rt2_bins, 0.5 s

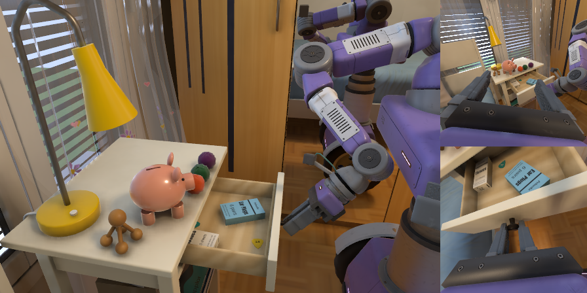R 366 142 24, 68 19 -71, 0 -97 -26, 23. L 221 372 284, 89 -45 -7, -45 -83 -33, 94. Camera 393 712 516, 20 -86 -46, -97 -22 -2

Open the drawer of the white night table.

0 133 128 128 129 126 127 254 128 128 128 128 128 128 0
